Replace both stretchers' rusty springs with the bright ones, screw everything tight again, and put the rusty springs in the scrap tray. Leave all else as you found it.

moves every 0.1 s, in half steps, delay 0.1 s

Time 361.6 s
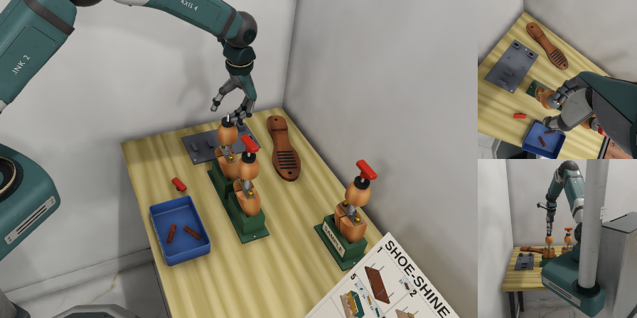C544 R502661465442581495581558509044t515517625i521576626m504576625e446560417

R497524499499616506500
R496524500499616506500
R496524500499616506500i502516500
R496526500499618506500
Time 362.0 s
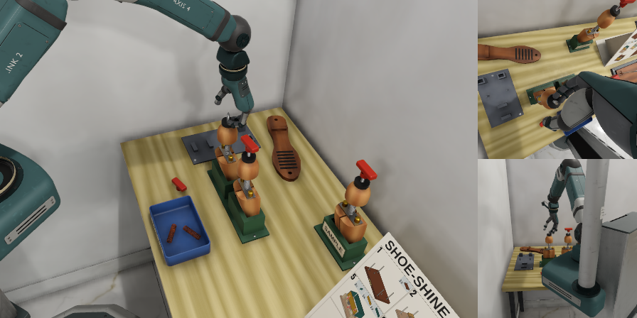C544 R503661466458580543559560446044t515517625i521576625m504577625e444556415

R496526500498618504500
R497524502499616503500
R498524504499614503500m498514503
R498524504499606503500
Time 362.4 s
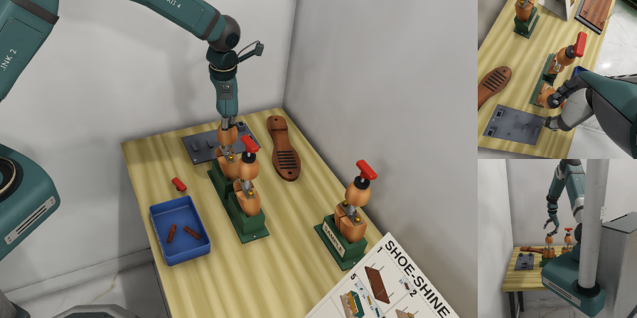C544 R505661466504579561497561421044t515517625i521576625m504577625e441554414

R499522506498584501500m498513503
R501518506500560500500
R504506507500532500500
R505494508500504500500i501513500
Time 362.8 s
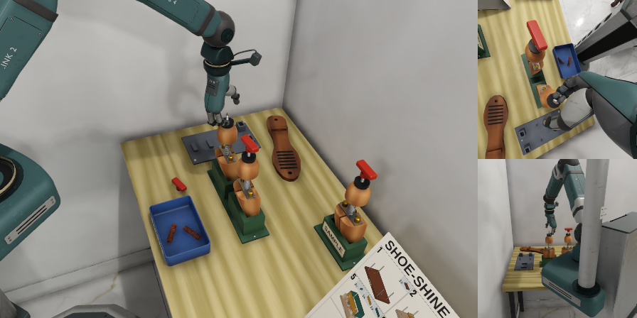C544 R506661466537580547450560438046t515517625i521578625m504578626e439554416

R503492505502470499500i501510500m498508501
R499492498502442499500i501505500m499504500
R498494497502414499500i501500500m500500499
R498496501502396499500i499493500m501493498
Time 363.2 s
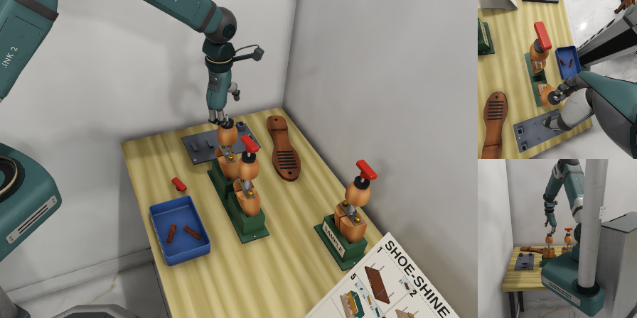C544 R506659466528580553462560430056t515517625i522589626m502587628e439553415

R499500503500388500500i499488500m501490498
R499502503500386500500i499489500
R498502501500384500500m501495499
R498500501502384499500
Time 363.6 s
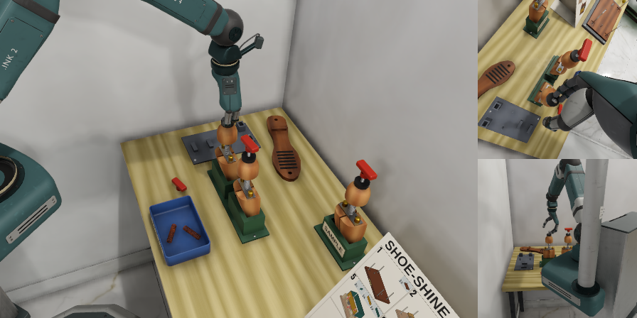C544 R504659467481580557524560424047t515517625i522579626m503578626e441554414

R498502501500384500500
R498502501500384500500
R498502501500384500500
R497500502502384499500
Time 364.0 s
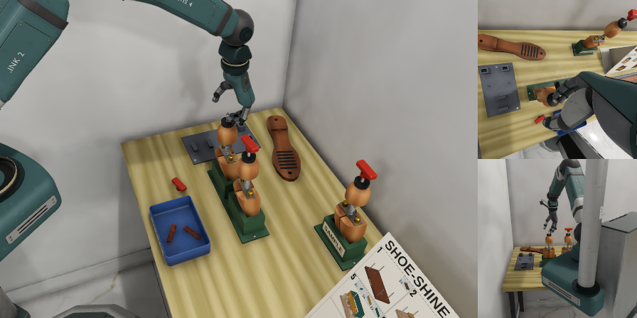C544 R502659466444580523573560468044t515517625i521576626m504576625e444557415

R496502500500386500500
R496500498500386500500
R498502497500384500500
R499502498500384500500
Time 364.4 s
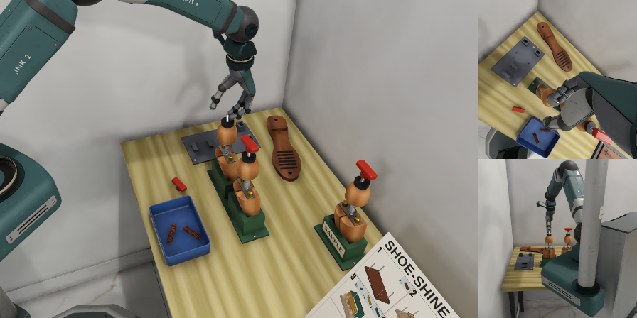C544 R501659464446580474572560535044t515517625i521576626m504576625e446560418

R499500498500384500500
R499500498500386500500
R498500497500386500500
R500502496500384500500
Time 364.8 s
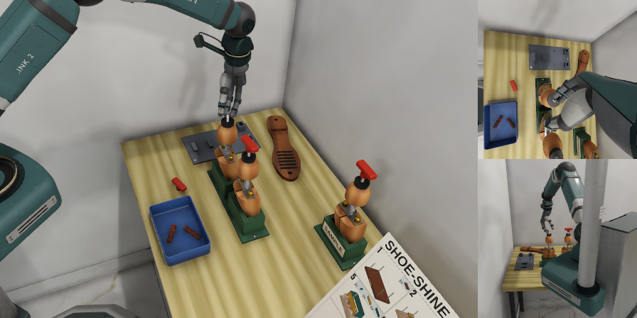C544 R503659462485580442520560577044t515517625i521576626m504576625e445561420

R501502497500384500500
R502500499500386500500
R502500499500386500500
R503500498500384500500
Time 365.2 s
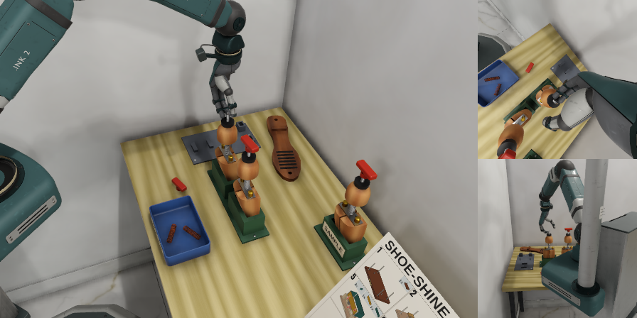C544 R505660462534580450455560566044t515517625i521576626m504576625e442559421

R503502498500384500500
R502502499498386501500
R502500499498392501500
R503500501500402500500
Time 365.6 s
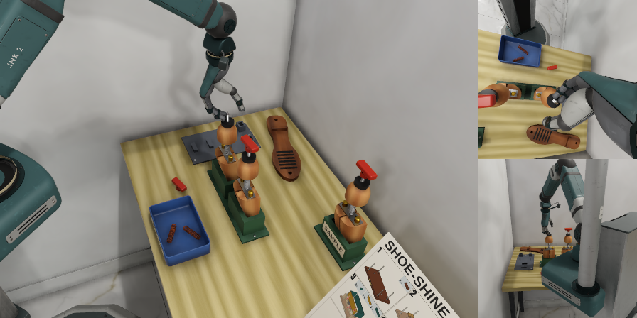C544 R506660463560580493421560509044t515517625i521576626m504576625e440556419

R503500501500422500500
R500502500500446500500
R500502500500472500500
R500500500
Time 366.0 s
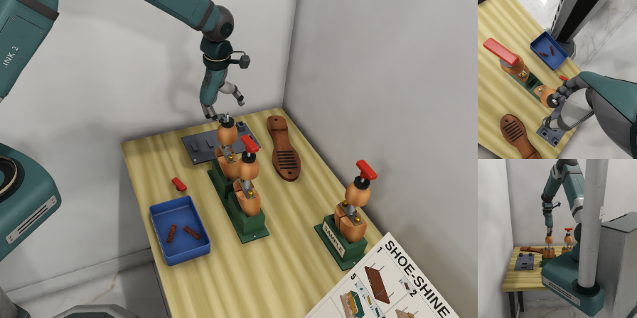C544 R506660465554580527429560464044t515517625i521576626m504576625e439554417

hold
hold
R500510500
R500518500
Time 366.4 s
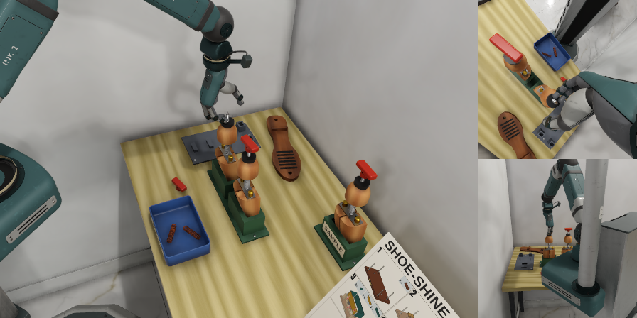C544 R506660465553580529430560461044t515517625i521576626m504576625e439554417

R500522500500502500500
R500522500500508500500
R500520500500528500500i500504500
R502516503500552500500i500507501m500506502
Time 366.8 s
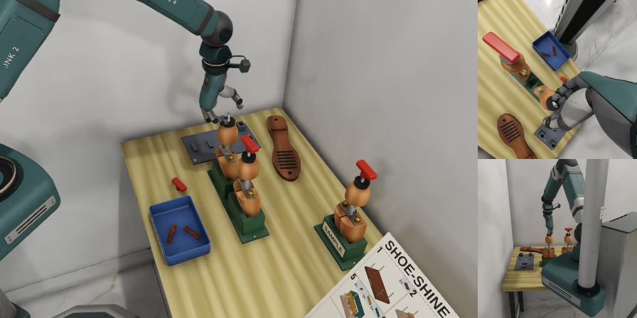C544 R506663464554580527428560465038t515517625i521569624m504570623e440555418

R502514503500580500500i500510501m500509503
R501514502500600500500i500512502m500510504
R501514502500610500500i500513502m500511504
R503514501500616500500i500514502m499512504
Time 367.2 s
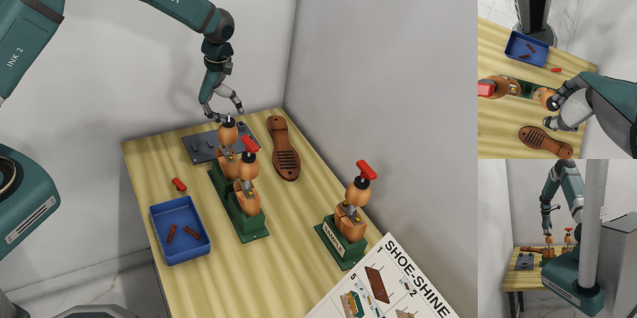C544 R505663463559580491421560512038t515517625i521570624m504571623e440557420

R503516501500618500500i500514501m499513504
R503518501500618500500i500515501
R502518499500616500500i500515501m500514504
R503518498500616500500i500516501
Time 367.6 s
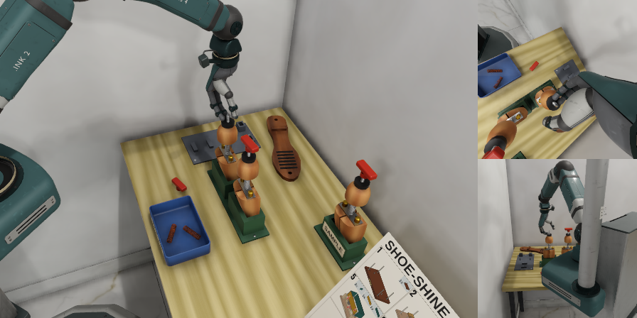C544 R504662463532580449458560568040t515517625i521572625m504572624e443560422

R503520498500618500500m500515504
R501520497499618503500i500516500
R501520497499618503500i500516500m500515503
R501522497499616503500i500516500
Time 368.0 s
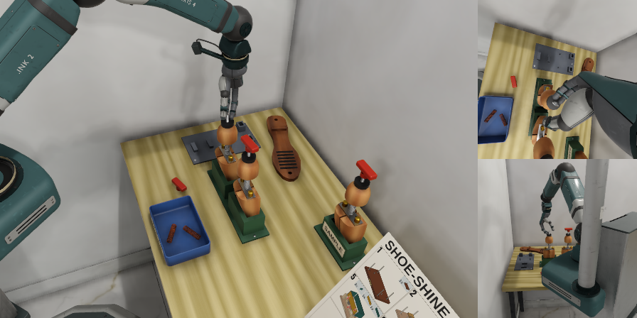C544 R503662463483581443524559577042t515517625i521574625m504574625e446563421

R500522496498618504500i500516500
R500522496499618506500m500514503
R498522497499618506500
R496524498499618506500
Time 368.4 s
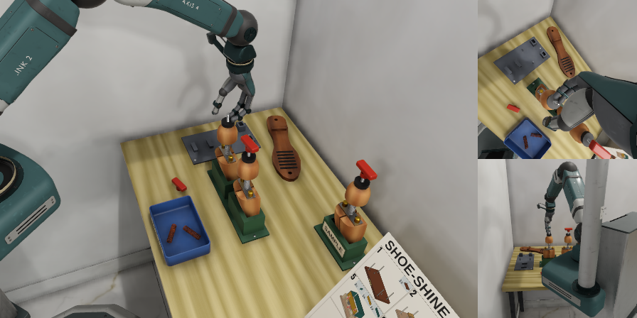C544 R502662464447582477574558533044t515517625i521576625m504576625e447562419

R496524498497618507500
R496524498497616507500i501514501
R496524498499616506500
R496524500499618506500
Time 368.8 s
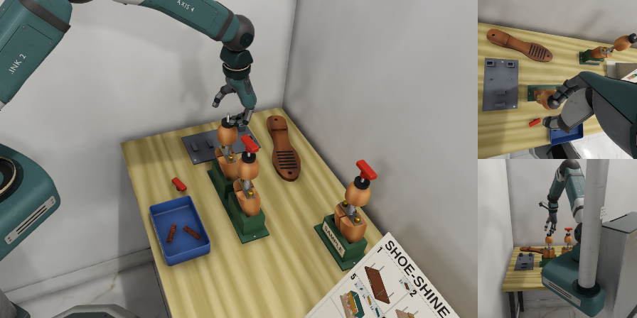C544 R503662466447581527574559467044t515517625i521577625m504576625e445558416

R494524501499618506500
R494524501499618506500
R496524500499616506500
R497524502498616504500
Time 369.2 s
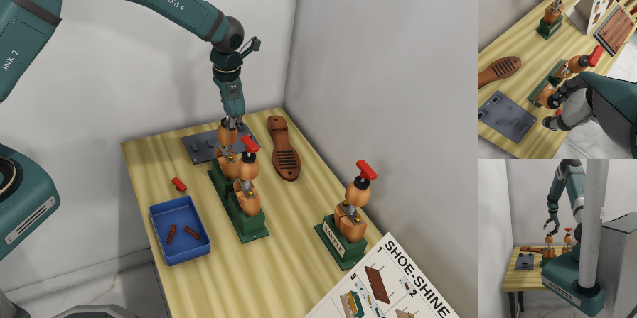C544 R504662466485579559522561424044t515517625i521576625m504576625e442555414

R498524504499614503500
R498524504499608503500i500514501
R498522504498586501500
R500516504500560500500
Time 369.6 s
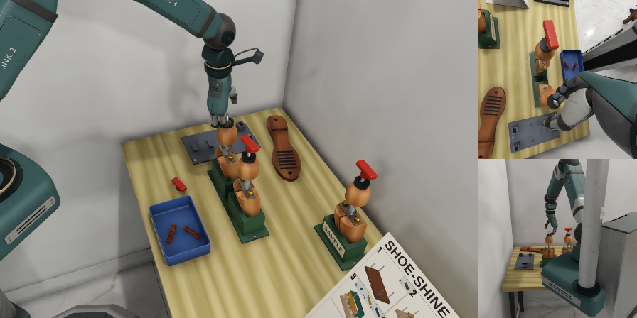C544 R506662466530580552460560431044t515517625i521576626m505577626e440554415

R504504507500532500500
R506494510500504500500i500514500
R503492505500470500500m499507501
R497492499502442499500i500506499m499502500
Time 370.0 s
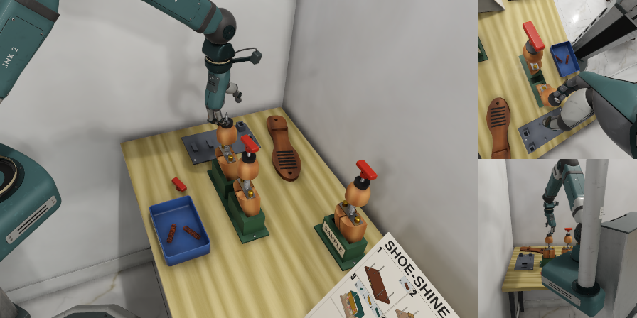C544 R507660467537580547450560437053t515517625i521585626m504586628e439554416

R496494498502414499500i500501499m499499499
R497496499502396499500i500494500m500492498
R501500502500388500500i500489500m501491498
R501502502500386500500i500490500m501492499
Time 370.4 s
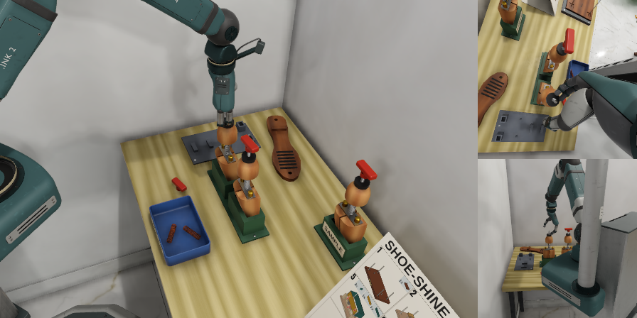C544 R504659467501580560499560420052t515517624i521585626m504582626e440553414

R499502503500384500500i500493499m500496499
R498500501502384499500
R497502502500384500500i500499500
R497502502500384500500
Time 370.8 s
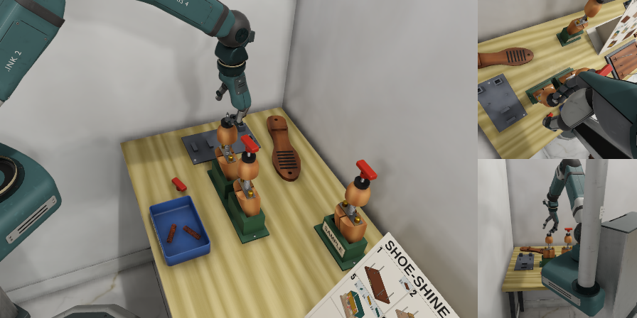C544 R503659466455580540560560447044t515517625i521576625m504577625e443555414

R498502501500384500500
R498500501502384499500
R497502499500386500500
R496500498500386500500
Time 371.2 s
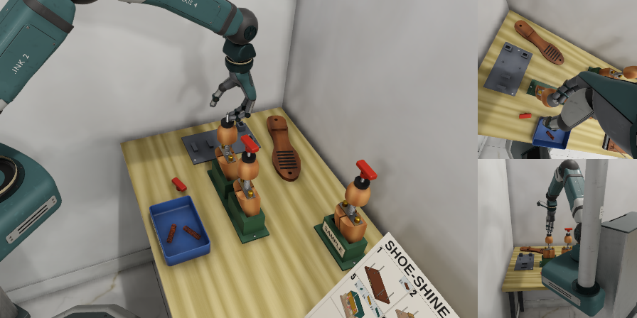C544 R502659465440580492579560511044t515517625i521576626m504576625e446559416

R496502498500384500500
R497500499500384500500
R499502498500384500500
R500502496500384500500
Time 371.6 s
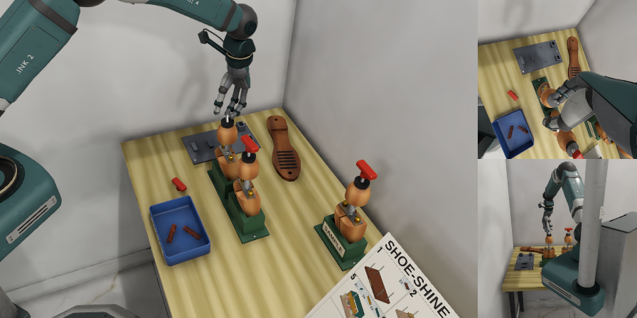C544 R502659463467580450544560567044t515517625i521576626m504576625e446561419

R500502496500386500500
R499500498500386500500
R499500498500386500500
R501500497500384500500
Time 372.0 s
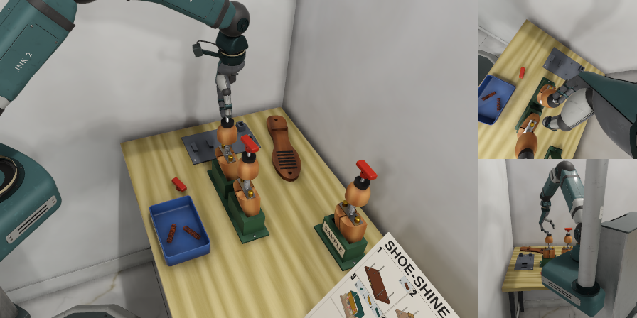C544 R504660462517580442478560577044t515517625i521576626m504576625e444561421

R502500496500384500500
R503500498500384500500
R503502501500384500500
R503502501498386501500
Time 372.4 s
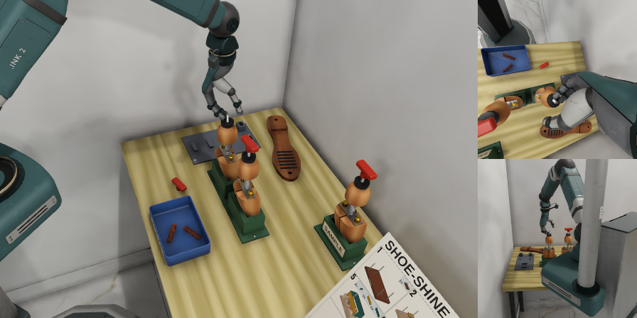C544 R506660463555580475428560534044t515517625i521576626m504576625e441557420

R502500499498392501500
R502500499500400500500
R503500501500422500500
R501502502500448500500
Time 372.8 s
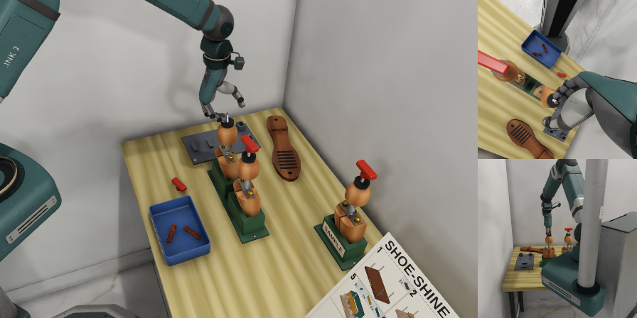C544 R506660464557580520425560474044t515517625i521576626m504576625e439554418

R501502502500474500500
hold
hold
R500508500500500500500
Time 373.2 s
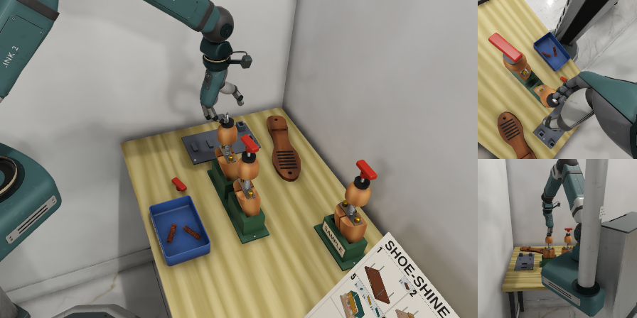C544 R506660465553580529430560461044t515517625i521576626m504576625e439554417

R500518500
R500522500
R499522498500506500500
R500520500500528500500
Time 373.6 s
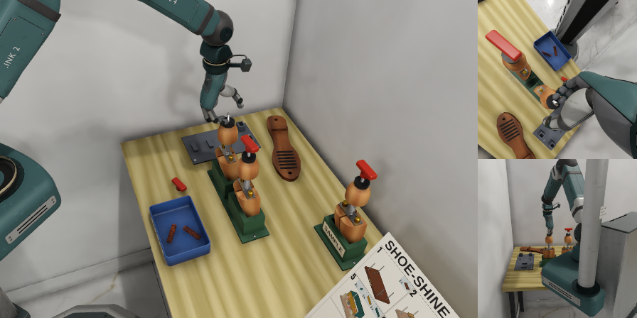C544 R506663465553580529430560462040t515517625i521572625m504572624e439555417

R501516502500552500500i500507501m500506502
R501514502500578500500i500510501m500508503
R501514502500598500500i500512502m500510504
R501514502500610500500i501513502m500511504
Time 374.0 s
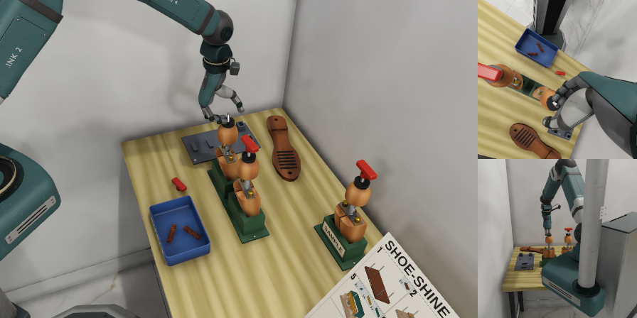C544 R506663464560580504420560495038t515517625i521569624m504570623e440556419

R503514501500614500500i501514502m500512504
R503514501500616500500i501515501m500513504
R503516501500616500500i501516501m499514504
R502516499500616500500i501516501m499514504
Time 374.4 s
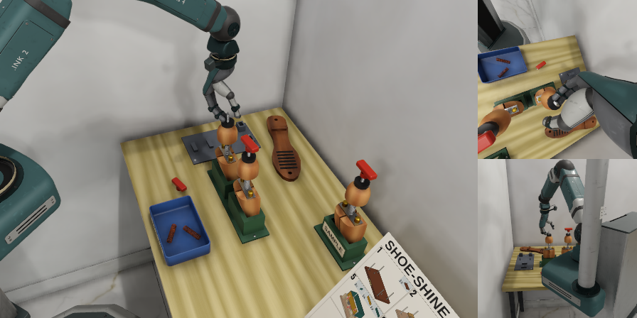C544 R505663463543580458443560556040t515517625i521571625m505572624e442560421

R502518499500616500500i500516501m499514504
R502518499500616500500i500517501m499515504
R502520499499616503500
R502520499499616503500i501517500m499515503
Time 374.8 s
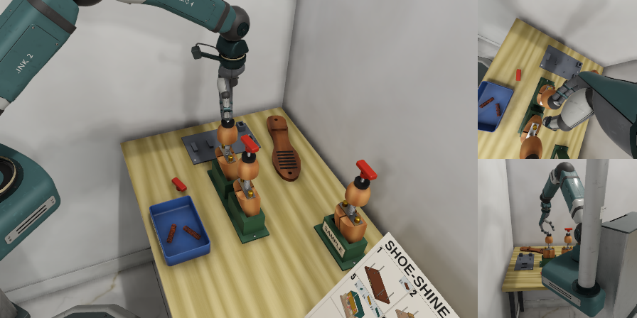C544 R503662462498580441504559580041t515517625i521573625m505574625e445562422

R501520497499616503500i501517500m499515503
R501520497499616503500i501518500m498516503
R501522497498618504500
R501522497499618506500
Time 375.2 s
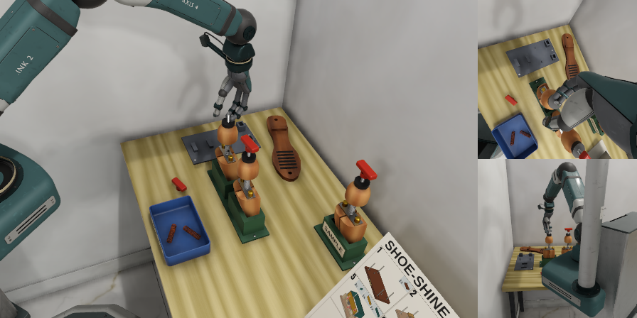C544 R502662464455581463563558551043t515517625i521575625m504575625e447562420

R498522497499616506500i501517501
R498522497499616506500
R498522497499616506500m498515503
R498524497499616506500m498515502
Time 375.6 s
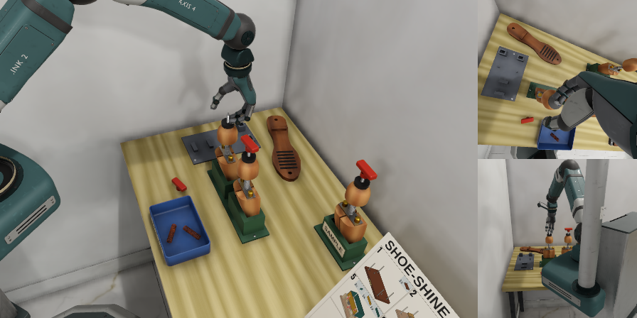C544 R502662466443581512580559487044t515517625i521576626m504576626e446559416

R497524495497616507500i501517500
R494524494497616507500
R492524495497614507500m497514502
R492524495499602506500
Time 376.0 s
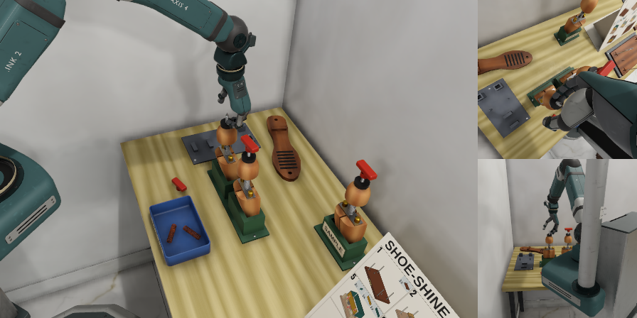C544 R504662467470580552544560433044t515517625i521576626m505577625e443556414

R492524498499584506500
R492514503498556504500
R492502505498528504500
R493494504498512504500i499516499m497511502
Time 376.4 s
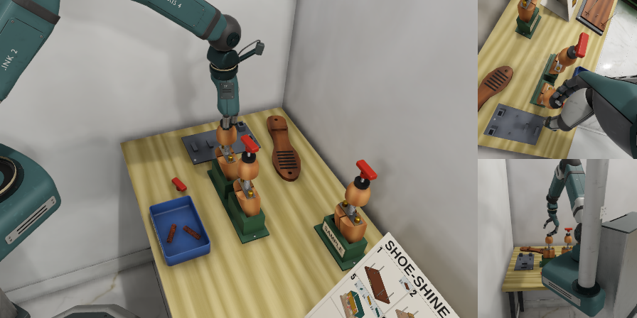C544 R505661467498579561505561421048t515517625i522579626m504580626e441554414

R494488499i499512499m498507501
R498490497i499507499m499502500
Ri499497500m501494499
Ri500487500m502490498
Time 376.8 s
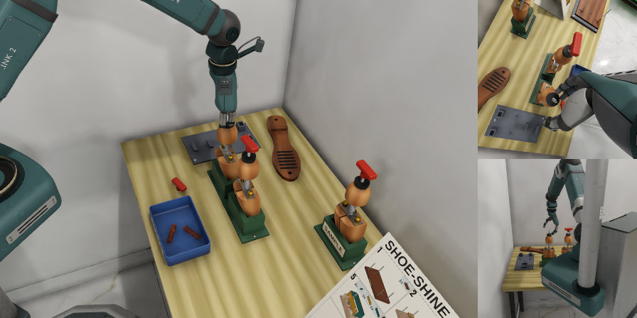C544 R504659467499580560501560420058t515517625i521591625m501588627e440553414

Ri500486500m502490498
hold
hold
R502500499504480495500t500498500i500501500m501501500
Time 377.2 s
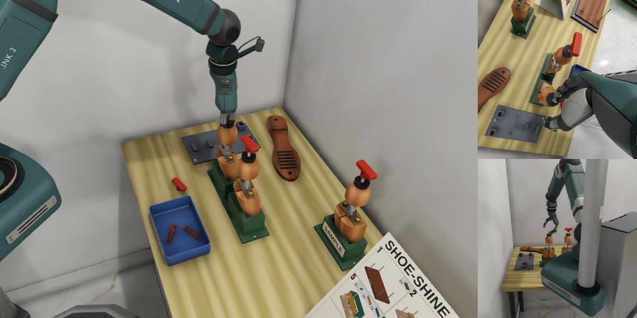C544 R504659467499580560501560420045t515517625i521577625m504577625e440553414

R504500495507456489500i500501500
R506498494507430481500
R506500494506408475500
R507502496503396467500
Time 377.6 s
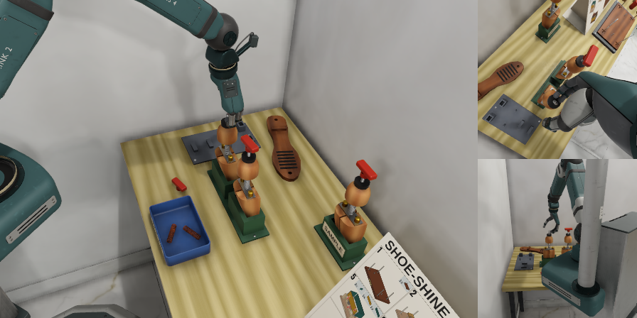C544 R505659466483578560537561430048t515515625i521578625m504578625e439551412

R504506500498394463500
R501506502493394459500
R498506504488394458500
R495506503483396454500
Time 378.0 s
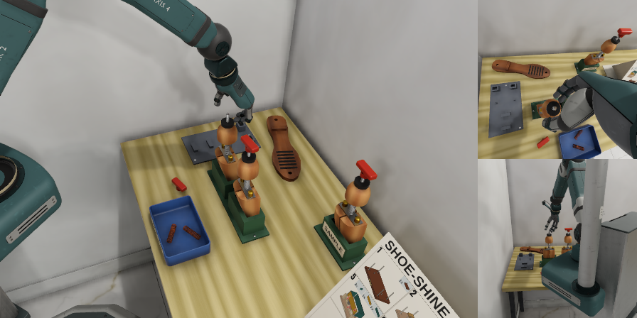C544 R505660465467587536589542482048t515515625i521578625m504578625e438549409

R492506505479398452500
R490506506475400449500
R489510505473404449500
R488518503473414449500
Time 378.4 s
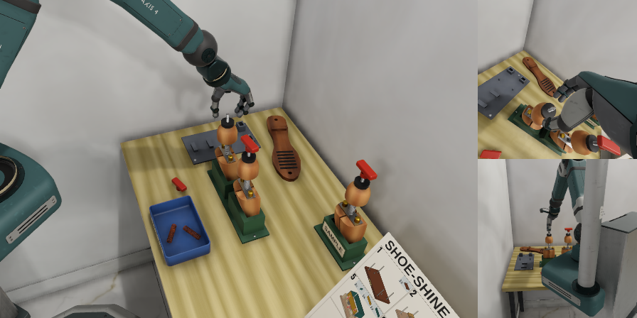C544 R504662465487599501587511548048t515515625i521578625m504578625e435547409

R488526503474428455500
R492534503482454471500
R497538502493482488500
R500526500498496497500
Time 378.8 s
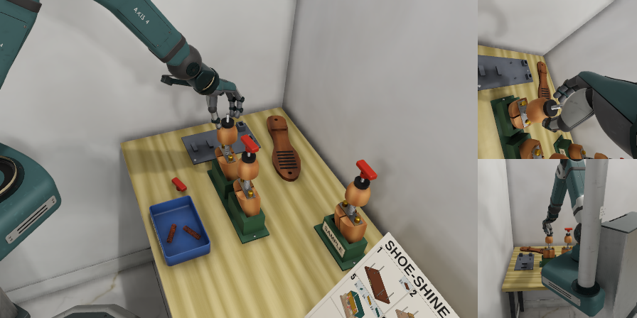C544 R503668464518598487559500580048t515515625i521578625m504578625e434548411

hold
R497500499500500500500
hold
hold
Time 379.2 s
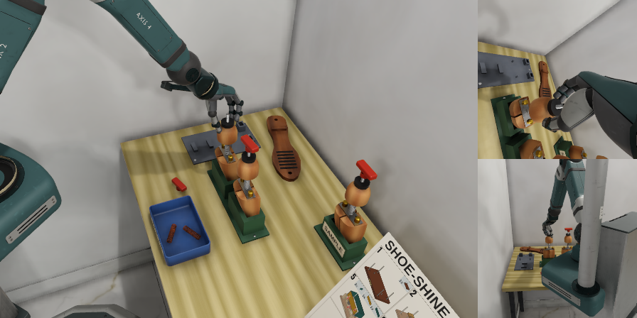C544 R503670464518597487559500581048t515515625i521578625m504578625e436549412

hold
Rt501512500i500489500m500488500
hold
Rt500512500i500488500m500488500
Rt500501500i500501500m500501500
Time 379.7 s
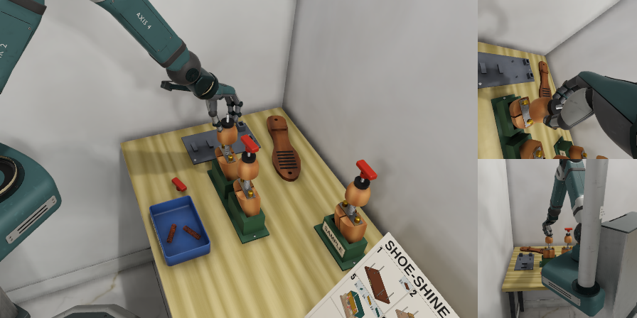C544 R503670464518597487559500581032t515523625i521570625m504570625e435549412

Rt501510497i500496498m500499498
Rt502520493i499490496m500496497
Rt502523492i499485496m500492497
hold
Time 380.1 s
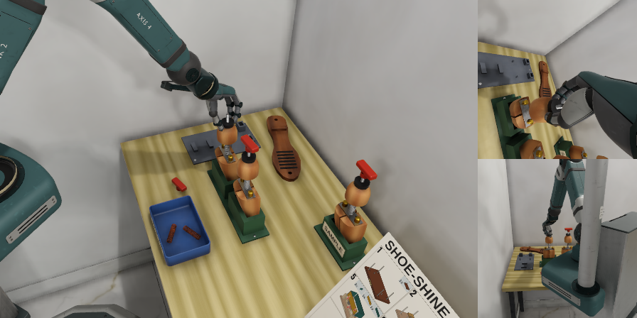C544 R503670464518597487559500581028t516526624i521569625m504570625e436549412

R503498501505508504500t501519495m500491498
R503498501509520511500t500514496i500488497m500493498
R503500498515530517500
R503500498518536517500i500490497
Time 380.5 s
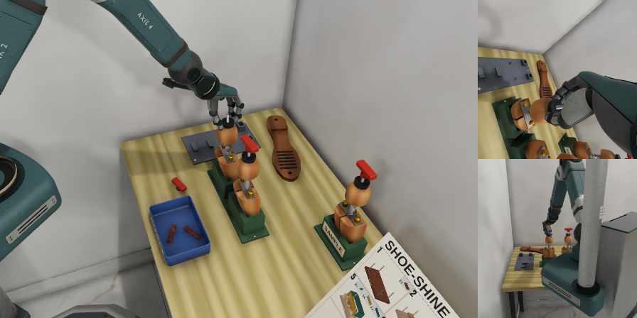C544 R503670465512599490566500575027t515526624i521568625m504569625e436549412

R503500498521538518500t502516496
R503502498522540517500t504518495i499489497m501493498
R502502496524540516500t505521494i499488497m501492498
R503502493526540515500t506523493i499487496m500490497
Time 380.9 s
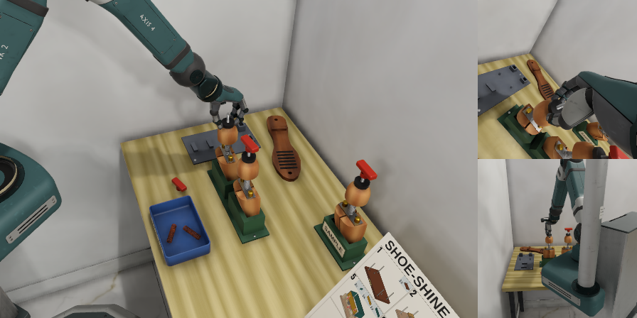C544 R504670465498600505585499553026t512527623i522565624m504569625e437550412

R503502493525538513500i499488496
R500502493522534510500t508522493
R500502493516524507500t509522493
R501502494508512505500
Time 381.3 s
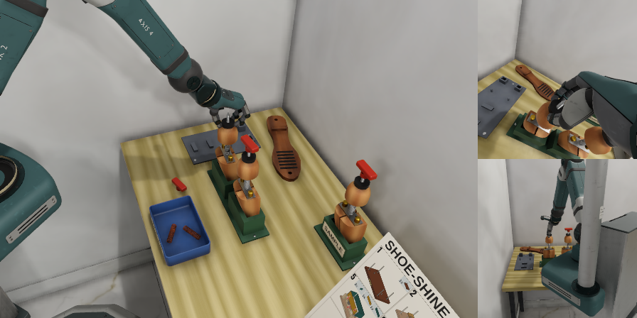C544 R504670465493597523595499530025t511527623i522565625m504571625e437549411

R500504496t510522493
hold
hold
Rt510522493m500488497
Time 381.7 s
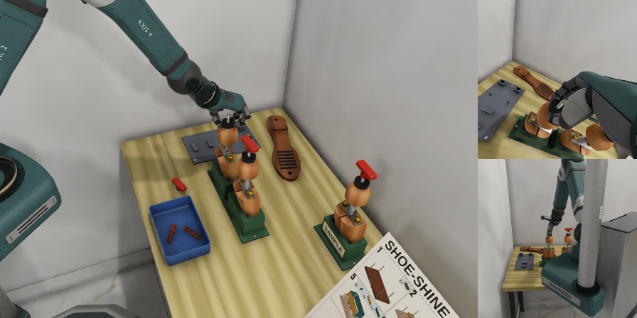C544 R504670465493597525596500527025t512528623i522565625m504571625e437549410

Rt507515496i499492498m500492498
Rt501503500i500498500m500498500
Rt500498500i500502500m500502500
Rt500496500i500503500m500504500
R499502498500500500500t500493500i500507500m500506500
